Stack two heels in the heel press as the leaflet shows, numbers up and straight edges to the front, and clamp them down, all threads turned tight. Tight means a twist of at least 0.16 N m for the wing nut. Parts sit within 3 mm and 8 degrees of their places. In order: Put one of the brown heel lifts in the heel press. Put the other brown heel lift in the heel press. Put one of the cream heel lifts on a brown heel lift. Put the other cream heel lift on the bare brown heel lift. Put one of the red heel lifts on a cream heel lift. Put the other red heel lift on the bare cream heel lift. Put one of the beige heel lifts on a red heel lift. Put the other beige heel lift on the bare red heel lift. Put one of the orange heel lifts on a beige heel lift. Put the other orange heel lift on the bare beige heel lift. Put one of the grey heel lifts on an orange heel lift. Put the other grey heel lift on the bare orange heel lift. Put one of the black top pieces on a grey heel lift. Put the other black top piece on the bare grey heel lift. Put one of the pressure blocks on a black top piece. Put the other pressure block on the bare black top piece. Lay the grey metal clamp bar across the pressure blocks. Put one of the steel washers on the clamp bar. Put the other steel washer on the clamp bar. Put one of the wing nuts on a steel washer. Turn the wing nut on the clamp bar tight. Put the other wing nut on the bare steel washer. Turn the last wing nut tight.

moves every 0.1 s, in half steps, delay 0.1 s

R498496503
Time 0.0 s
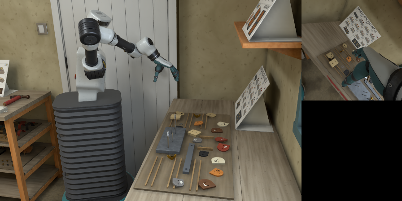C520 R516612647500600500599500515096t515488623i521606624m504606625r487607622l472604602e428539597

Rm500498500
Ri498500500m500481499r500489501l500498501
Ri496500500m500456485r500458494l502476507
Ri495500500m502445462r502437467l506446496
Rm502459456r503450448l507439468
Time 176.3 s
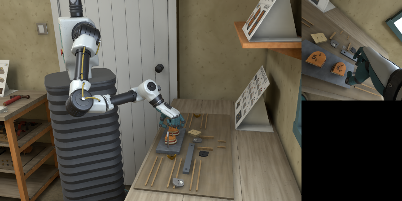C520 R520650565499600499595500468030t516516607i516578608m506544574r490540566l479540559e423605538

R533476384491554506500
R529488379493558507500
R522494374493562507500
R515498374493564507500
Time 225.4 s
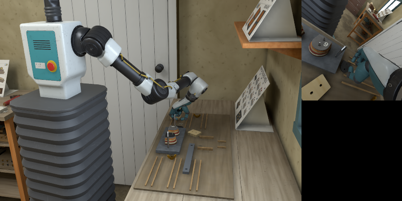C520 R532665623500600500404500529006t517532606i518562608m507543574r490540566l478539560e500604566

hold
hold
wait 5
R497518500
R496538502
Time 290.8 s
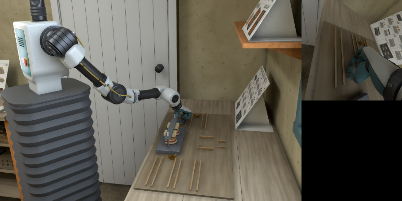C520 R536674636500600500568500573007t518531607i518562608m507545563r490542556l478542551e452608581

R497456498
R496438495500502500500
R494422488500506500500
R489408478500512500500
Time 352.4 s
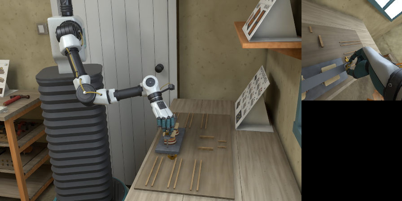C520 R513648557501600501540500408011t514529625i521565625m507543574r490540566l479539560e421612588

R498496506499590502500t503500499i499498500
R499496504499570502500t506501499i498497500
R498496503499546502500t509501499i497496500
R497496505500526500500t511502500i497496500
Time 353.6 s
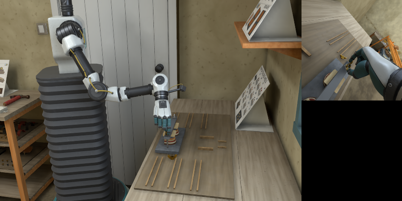C520 R513648557500600500512500401009t513530624i521565626m507543574r490540566l479539560e433612598

R501480498500450500500t498490500i499510500
R500470500500470500500t502485501i497513500
R503462500500478500500t504488501i496510499
R502456494500474500500t504493501i496505500
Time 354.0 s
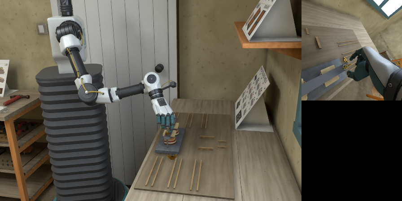C520 R513644557500600500545500411025t512520624i519576626m507543574r490540566l479539560e423612589

R504462483500460500500i497502499
R506470475501444498500t501498500
R509480470501432498500i499500500
R509488467500426500500i499500500
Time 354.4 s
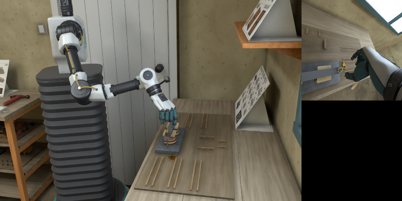C520 R514637552500600500572500430032t514515624i516579625m507543574r490540566l479539560e418606577

R510502468500426500500
R509516470501426498500
R510538472501434498500
R507556473501440498500
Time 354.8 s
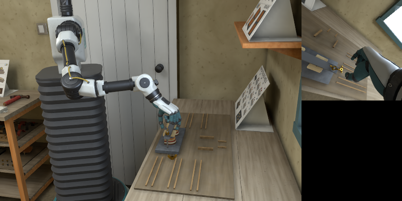C520 R516640545499600500597501477032t514514624i515579625m507543574r490540566l479539560e413593564

R507568480501452498500
R505570486498468499500
R502562494498482499500
R500546500498490499500
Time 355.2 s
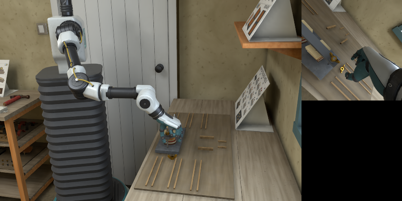C520 R518656541500600500600500508032t514514624i515579625m507543574r490540566l479539560e421596569

R499526502
R498510503
hold
hold
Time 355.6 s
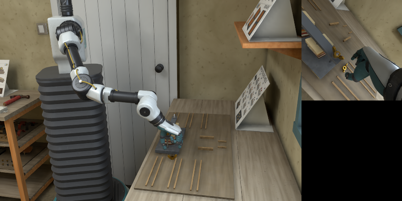C520 R518660541500600500599500510032t514514624i515579625m507543574r490540566l479539560e423597571

hold
hold
R498496503
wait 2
R496518502
R497538500
R498544503
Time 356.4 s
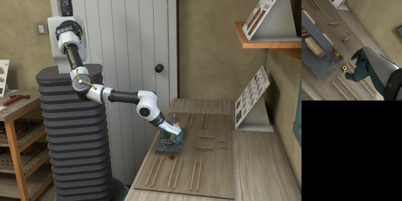C520 R518663541500600500599500510032t514514624i515579625m507543574r490540566l479539560e424598573

R499532504
R498520503
R499506502500502500500
R499498502
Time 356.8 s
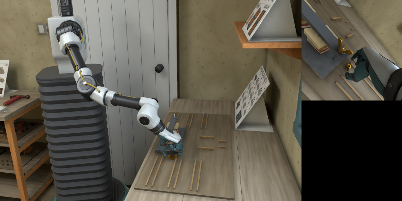C520 R518670541500600500599500510032t514514624i515579625m507543574r490540566l479539560e427600575

hold
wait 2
Rt501505500i500495500
hold
Rt500505500i500495500
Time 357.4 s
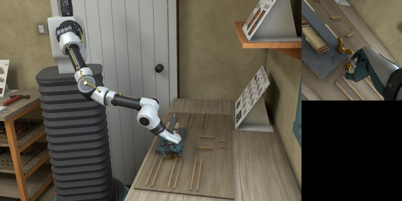C520 R518670541500600500600500509029t515516624i515577625m507543574r490540566l479539560e427600576

Rt500504500i500495500
Rt500504500i500495500
Rt500501500i500499500
Rt501505499i501495499m500500499r500501499l500501499
Rt501508499i501492499m500500497r500500497l501500497
Rl501501497
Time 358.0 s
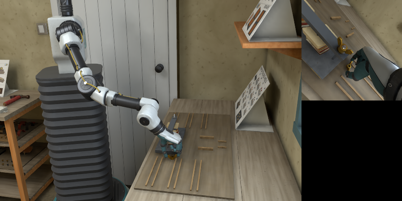C520 R518670541500600500600500509024t515520624i515573625m507543574r490540565l478539559e427600576

R498496503t500509499i501491499m500500497r500500497
Ri501491498m500500497r500500497l501500498
Rm500500497l500500498
Rm500500497r500500497l500500498
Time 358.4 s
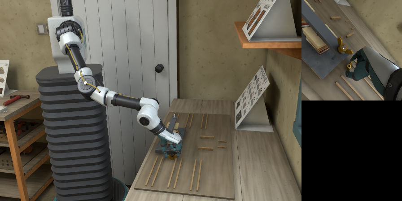C520 R518670541500600500600500509022t515520624i515572626m507543570r490540562l479540556e427600576

hold
R498492503m500500497r500501497l500501498
R498488503
R499484502
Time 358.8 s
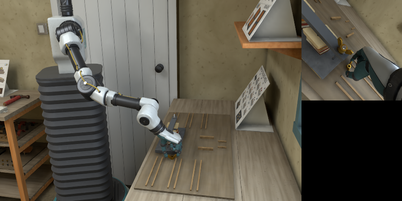C520 R518669541500600500600500509023t515520624i515572625m507543566r490540558l479540553e427600575

R499472502m500501498r499501499l500501498
R498458503
R498438503
R497418505500502500500m500501499r500501499
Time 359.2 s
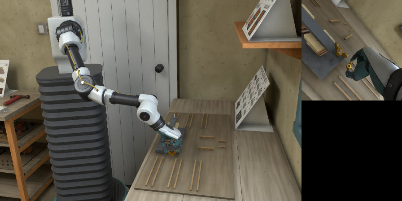C520 R518663541500600500600500509023t515520624i515572625m507544563r490541557l478541551e424599573

R499400509500506500500
R500394514500510500500
R501404520500514500500
R500424524500516500500
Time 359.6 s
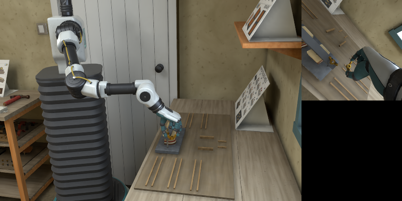C520 R518641544500600499600500502023t515520624i515572625m507545563r490542556l478542551e416590563

R500454534502524501500
R504478547502536501500
R506494565502548501500
R510498580500562500500
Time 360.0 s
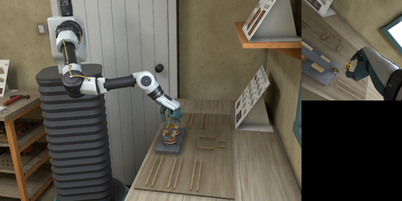C520 R519635553500600500597500477023t515520624i515572625m507545563r490542556l478542551e415595566

R510498590498572499500
R510496597500578500500
R510496600500578500500
R511498603499578502500
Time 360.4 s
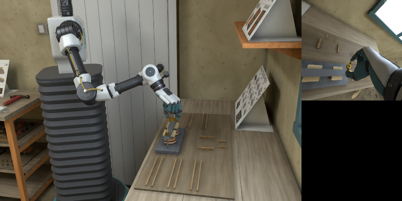C520 R521635569501600501576500435023t515520624i515572625m507545563r490542556l478542551e422610585

R509500602500580503500
R509502602500578503500
R509504599499576502500
R508508593499572502500t502510499r500501499
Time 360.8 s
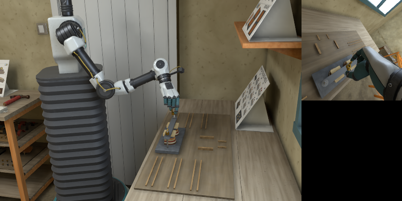C520 R523636590500600501528501404023t515520624i515572625m507545563r490542556l478542551e438615618

R507512581499564502500
R505516567500552500500
R503518548500538500500
R501522530500524500500
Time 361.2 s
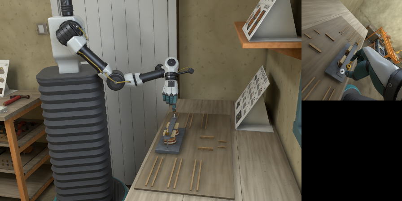C520 R525639606500600500485500401023t516520625i515572625m507545563r490543556l478542551e449607635

R498516513500510500500t500509498
R498508506
R498500503
hold
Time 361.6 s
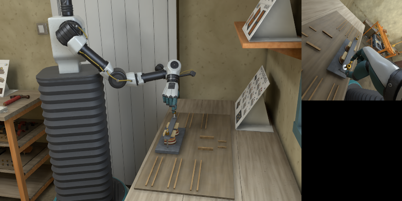C520 R525643609500600500478500403023t516520625i515572625m507545563r490543556l478542551e451605638

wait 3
R497496500500502500500
hold
hold
R499498502
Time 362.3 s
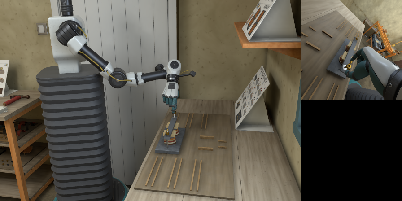C520 R525642609500600500477500403023t516520624i515572625m507545563r490543556l478542551e451605638

hold
R500498500
R497500500
R497502500
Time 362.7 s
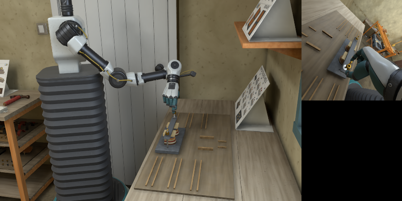C520 R525643609500600500477500403023t516520624i515572625m507545563r490543556l478542551e451605638

R496504502
R499504502
R499506502
hold
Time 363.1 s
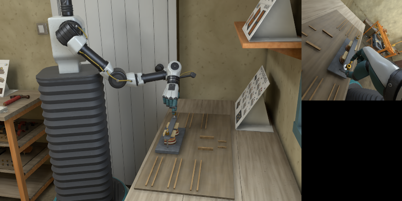C520 R525645609500600500477500403023t516520624i515572625m507545563r490543556l478542551e451605638

hold
hold
R496498502t499509498
R496502502
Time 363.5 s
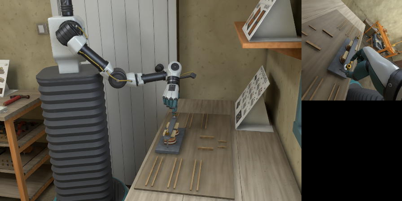C520 R525645609500600500477500403023t516520624i515572625m507545563r490543556l478542551e451605638

R498504503
R499502502
hold
hold
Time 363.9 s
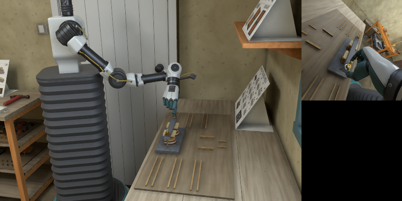C520 R525646609500600500477500403023t515520624i515572625m507545563r490543556l478542551e451605638

hold
hold
hold
R496498499
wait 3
Rt500505500i500496500
Rt500501500i500500501
Rt500498500i500502500
Rt500496500i500504500
Rt500495500i500507500m500499503r500499502l500499501
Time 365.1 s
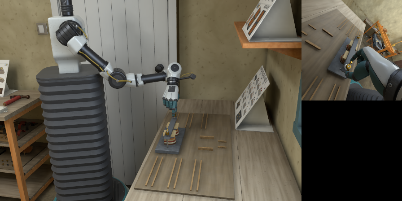C520 R525646608500600500477500403028t515517624i515573625m507545563r490543556l478542551e451606637

R498496503m500499506r500498506l501497503
Rt500499500r500499504l501498505
Rm500500506r500497504
R505496503m500500505r500499505l500500502
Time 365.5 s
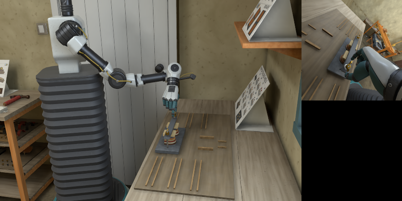C520 R525646608500600500477500403033t515514624i515579626m507544569r490541561l479539555e450606638

R513496506500498500500m500499505l500500502
R520496514500494500500r500501504
R521496522500490500500l500500502
R507496517501488498500
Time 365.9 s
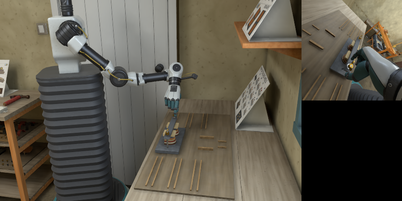C520 R528646610500600500480500402032t515514624i515579626m507543574r490540565l478539557e453604638

R485498504501486498500l500500502
R463500501500486500500
R450498512498486499500l501500501
R455498529500486500500
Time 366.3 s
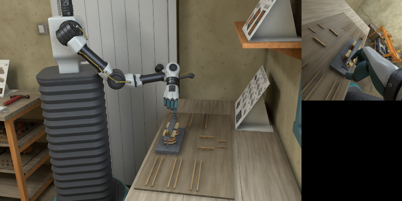C520 R523647612500600500491500400032t515514624i516579626m507543574r490540566l478539559e445610640

R472498547500486500500
R497496549500486500500i499499499
R522498542499486502500
R538498522500486500500i499496499
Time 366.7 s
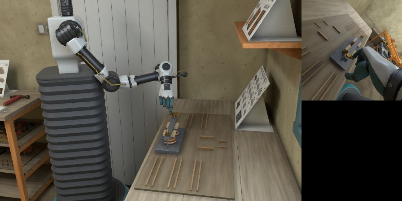C520 R522647621500600500501500400034t515514624i514583625m507543574r490540566l479539559e442611646

R543496498500486500500i500495500
R536496474501486498500i501495500
R520496458501484498500i502495500
R493498451500486500500
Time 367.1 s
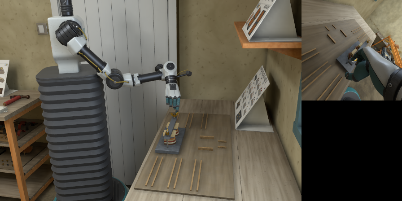C520 R529647618500600500510501401030t515514624i514575625m507543574r490540566l479539559e446608644

R467498457498486499500i501503501
R448498476498486499500i500505501
R442498503500486500500i500506501
R452498527500486500500i499505501
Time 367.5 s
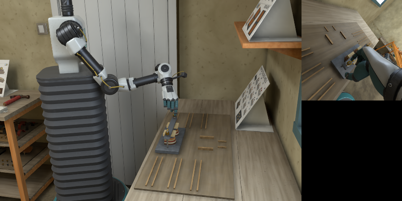C520 R523647611500600500521500402031t515514624i516577625m507543574r490540566l479539559e439614639

R471498545500486500500i499502500
R497498549500486500500
R523498540500486500500i500497500
R539496520500486500500i500495500
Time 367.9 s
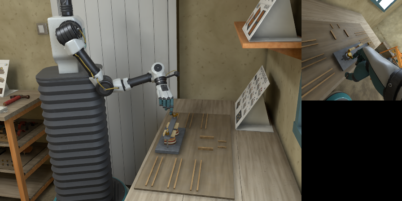C520 R519647620500600500532500405034t515514624i514584626m507543574r490540566l479539559e433617645

R545496495500486500500i501494500
R536496474500486500500i502494500
R518498457500484500500
R493498451501484498500i501502500
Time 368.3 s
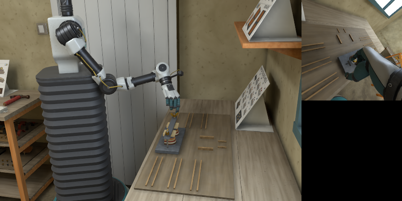C520 R526647618499600500540500408030t515514624i515575625m507543574r490540566l479539559e437615643

R468498455501486498500i501504500
R450498474500486500500i500506500
R442496499497486500500i499506500
R453496526498488499500i499503500
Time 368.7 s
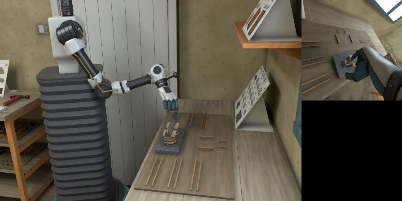C520 R520647611500600500551500414032t515514624i517580625m507543574r490540566l479539559e431619636

R472498544500488500500i499500500
R498498548500486500500i499498500
R523498540500486500500i499496500
R539498520500486500500i500494500
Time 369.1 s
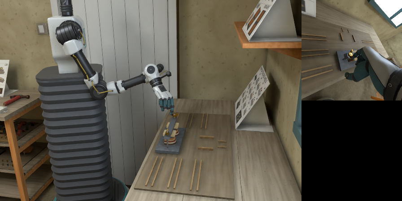C520 R516647618500600500559500419035t515514624i514584625m507543574r490540566l479539559e424621641

R547498496500486500500i501493500
R538498473500484500500i502495500
R519498455500484500500i502500500
R494498449500486500500i501503500
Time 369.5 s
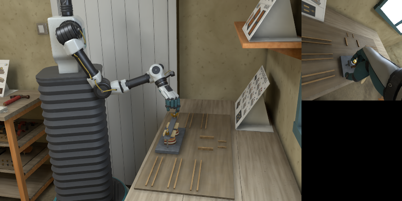C520 R524647615500600500568500427029t515514624i515574625m507543574r490540566l479539559e430620636

R468498455501486498500i500505500
R451496473500486500500i499506500
R444496500500486500500i499505501
R454496524500486500500
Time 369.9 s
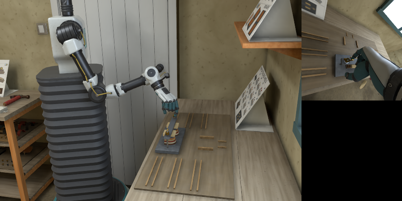C520 R518647609500600500574500433033t515514624i516581625m507543574r490540566l479539559e424622630

R475498543500486500500
R499498546500486500500i499496500
R523498540500486500500i500494500
R539498520500486500500i501493500
